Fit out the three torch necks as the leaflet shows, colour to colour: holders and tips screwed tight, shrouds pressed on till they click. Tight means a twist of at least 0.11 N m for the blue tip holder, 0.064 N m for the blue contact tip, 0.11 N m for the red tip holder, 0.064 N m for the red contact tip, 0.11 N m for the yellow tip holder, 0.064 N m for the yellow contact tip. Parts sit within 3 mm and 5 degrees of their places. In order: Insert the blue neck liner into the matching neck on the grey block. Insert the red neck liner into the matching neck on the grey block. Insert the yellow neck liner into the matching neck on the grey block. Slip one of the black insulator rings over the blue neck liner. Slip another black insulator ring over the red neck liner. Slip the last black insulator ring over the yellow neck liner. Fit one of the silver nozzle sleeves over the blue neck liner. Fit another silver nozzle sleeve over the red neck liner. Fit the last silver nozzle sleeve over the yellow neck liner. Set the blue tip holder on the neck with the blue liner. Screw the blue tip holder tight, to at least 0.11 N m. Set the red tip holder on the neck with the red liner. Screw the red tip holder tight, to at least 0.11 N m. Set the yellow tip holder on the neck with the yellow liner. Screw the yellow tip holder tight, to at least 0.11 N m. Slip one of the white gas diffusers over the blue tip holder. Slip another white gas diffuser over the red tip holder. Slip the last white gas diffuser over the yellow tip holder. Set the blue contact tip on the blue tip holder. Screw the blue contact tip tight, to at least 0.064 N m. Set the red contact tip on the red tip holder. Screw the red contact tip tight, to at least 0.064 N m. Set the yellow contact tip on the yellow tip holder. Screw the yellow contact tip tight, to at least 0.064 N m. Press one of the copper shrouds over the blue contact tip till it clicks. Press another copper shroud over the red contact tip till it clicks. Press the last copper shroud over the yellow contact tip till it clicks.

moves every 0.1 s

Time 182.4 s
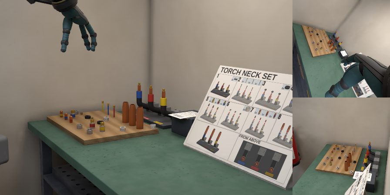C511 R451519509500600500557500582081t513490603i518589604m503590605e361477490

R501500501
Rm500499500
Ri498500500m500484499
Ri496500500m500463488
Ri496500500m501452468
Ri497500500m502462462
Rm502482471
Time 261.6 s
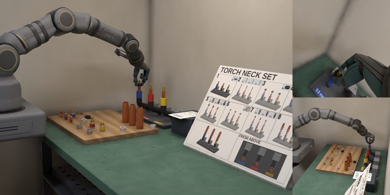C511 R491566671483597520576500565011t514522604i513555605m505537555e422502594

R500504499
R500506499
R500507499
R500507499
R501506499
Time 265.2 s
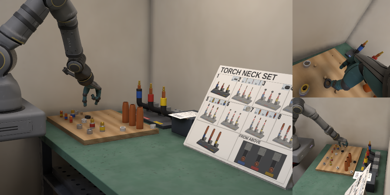C511 R440585642483597518573501569026t513513604i513566605m505537562e423480563

R488536494
R495524498
hold
hold
R500501500
hold
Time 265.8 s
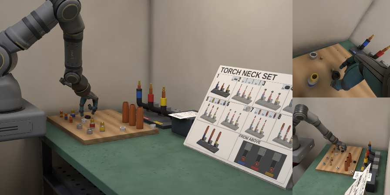C511 R438593641482597519572500569026t513513604i513566605m505537562e432489562

Rt500501500i500499500
R501502500t500505500i500495500e505505497
R501506500e507509498
R501508500t499505500i500495500e508511499
R501508500t499504500i500495500e506508501
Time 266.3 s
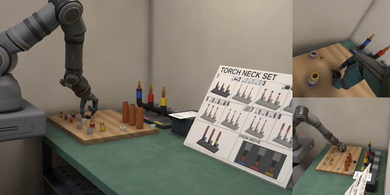C511 R438595642482597519572500569020t513517604i513562605m505537562e434491561

Rt500504500i500495500
R500503499t500504500i500495500
Rt500504500i500494500
Rt500505500i500494500
Rt500505500i500494500
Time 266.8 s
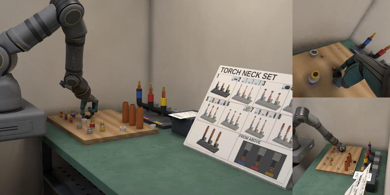C511 R438596641482597519572500569014t513520605i513556606m505537562e435492561

Rt500503500
Rt500505499i501494498
R500502500500500500500t500509498i501491497m500500498
Rt501512497i502488496m500500497
hold
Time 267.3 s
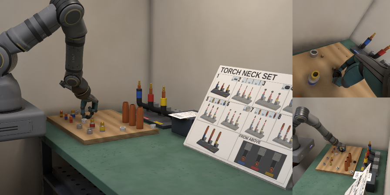C511 R438596641482597519572500569012t513521605i513553605m505537561e435492561

R501497500t501513497i502488497m500500497
R501489500m500500497
R503475501
R506460501t500509498i500492498m500500497
R514451501500501500500t500506498i500494498
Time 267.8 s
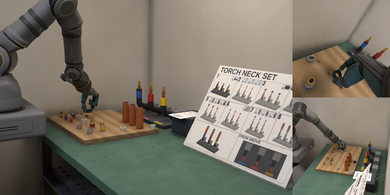C511 R440587642482597519572500569011t513521605i513553606m505537556e430486561

R523448502m500500498
R529451504500502500500
R533456506
R533460507501502500500
R538461507t501508499m500500501e473494518
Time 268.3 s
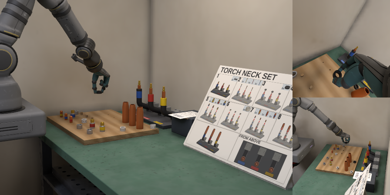C511 R451568644482596519574500568012t513521604i513553606m505537555e407472568

R546463505500502500500
R554466505t500507499
R557469506499502499500
R559473508500502499500
R561476508500503499500
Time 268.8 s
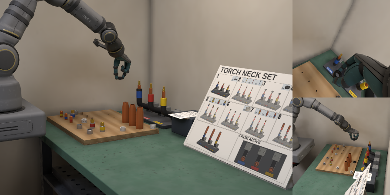C511 R471555647483597519575500566012t513521605i513554606m505537556e408475574

R563482508
R564487508t501508499i501492498
R560497508t501509498i502491497m500500499
R554507507501501500500t501510498i502490497m500500498
R540517505t501511497i502489497
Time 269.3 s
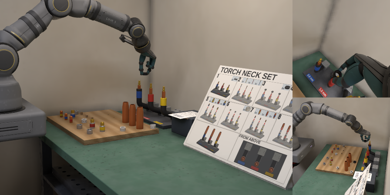C511 R499552650483597519576501564011t513521605i513553605m505537555e422488582

R524522503t501513497i501488497m500500498
R510520501
R503514500t501509498i501490497m500501499
R501508500t501506499i501493498
Rm500500501
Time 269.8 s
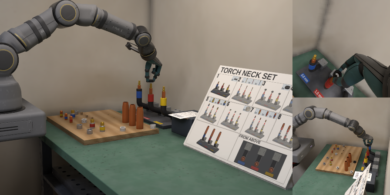C511 R503559651483597520577500564012t513521605i513553606m505538553e428495583

Ri501494498m500499502
hold
Rm500500502
hold
hold
R501500500502500499500
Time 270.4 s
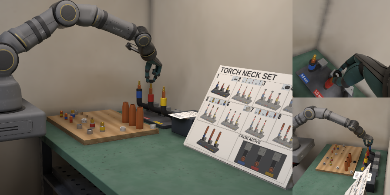C511 R503559651483597520577500564012t513521605i513554605m505537556e428496583

R501501500
R501502500
R500504500
R500505500
R500506499
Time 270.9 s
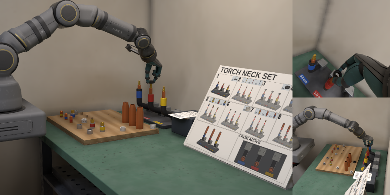C511 R504560651484596522577498564012t513521605i513554605m505537556e428496583

R500507499
R500507499
R500507500
R500507500
R500507500
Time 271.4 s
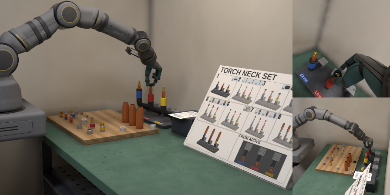C511 R504563651484596522577498564012t513521605i513554605m505537556e429497583

R500506499
R500505499
R500503499
R501503500
R501503500
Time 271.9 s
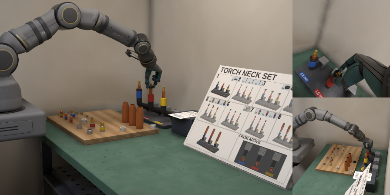C511 R504565651484596522577498564012t513521605i513554605m505537556e429497583

R500504500t499507498
R500499499t499508498i501492498
Rm500500499
hold
hold
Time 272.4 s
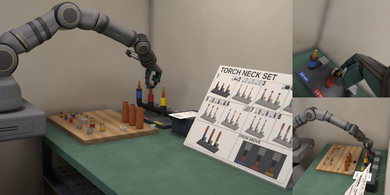C511 R504565651484596522577498564011t513522604i513554605m505537555e429497583

hold
hold
Rt500506499i501493498
Rm500500501
R499499499501500499500
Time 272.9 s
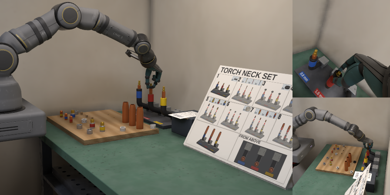C511 R504565651484596522577498564012t512521605i513554605m506537555e429497583

Ri501494499
R500500499
R500501500
hold
hold
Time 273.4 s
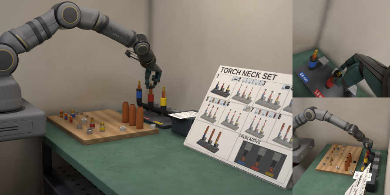C511 R503565651485596522577497564012t512521605i513554606m506537556e429497582

R499500499
R500500498
hold
hold
R501500499
